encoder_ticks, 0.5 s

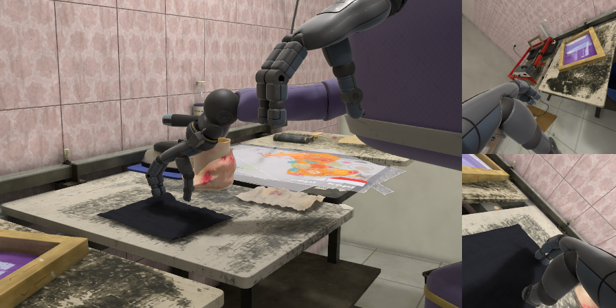R joints -12 13 21 95 -8 -56 44, 332 -510 40, 2 -2 -100, 59 -80 3, 52, tips 17 8 106, 26 76 107, 7 76 107. L joints 44 10 -75 119 8 -111 78, 349 -10 252, 0 0 -100, -100 0 0, 83, tips 17 11 104, 26 -92 107, 7 -92 107. Torso joints 484. Camera 640 399 299, -43 -89 -19, -90 43 0
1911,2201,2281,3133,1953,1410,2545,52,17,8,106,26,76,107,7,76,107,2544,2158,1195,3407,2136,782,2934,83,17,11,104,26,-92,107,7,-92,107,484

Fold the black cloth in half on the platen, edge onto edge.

1939,2179,2314,3109,1904,1387,2593,33,17,18,105,26,62,105,7,64,106,2544,2158,1195,3407,2136,782,2934,83,17,11,104,26,-92,107,7,-92,107,484
